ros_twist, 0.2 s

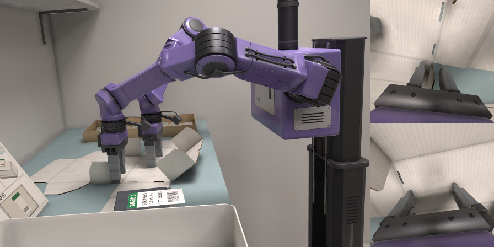R 489 -33 15, 0 0 -100, 23 97 0, 94. L 597 126 35, 3 0 -100, 22 98 0, 37. Base. Camera 483 1153 391, -8 -97 -22, -99 10 -7

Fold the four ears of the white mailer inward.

right_twist: {linear: {x: 0.000, y: 0.000, z: 0.000}, angular: {x: 0.00, y: 0.00, z: 0.00}}
right_gripper: {position: 0.094}
left_twist: {linear: {x: 0.187, y: -0.042, z: -0.015}, angular: {x: -0.04, y: -0.18, z: 0.00}}
left_gripper: {position: 0.029}
cmd_vel: {linear: {x: 0.000, y: 0.000}, angular: {z: 0.00}}
